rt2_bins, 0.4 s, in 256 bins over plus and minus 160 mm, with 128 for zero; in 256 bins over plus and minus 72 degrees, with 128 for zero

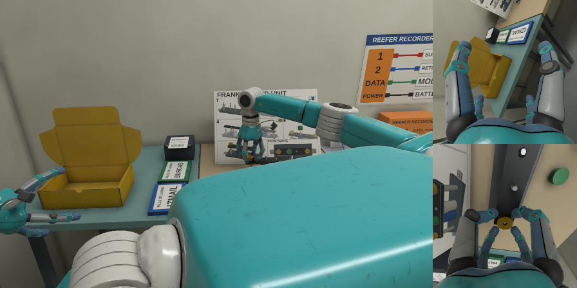R 619 -153 78, 0 0 -100, -65 76 0, 35, tips 0 -24 123, 24 0 123, 0 24 123, -24 0 123. L 373 426 182, 69 -62 -37, -71 -68 -19, 126, tips 0 73 123, 73 0 123, 0 -73 123, -73 0 123. Base. Camera -232 238 532, 88 -27 -40, -31 -95 -3

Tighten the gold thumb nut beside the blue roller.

0 128 128 128 128 128 213 187 128 129 128 127 128 128 128 127 128 130 128 128 128 128 128 128 128 128 0 128 128 128 128 128 128 128 128 128 128 128 128 128 128 128
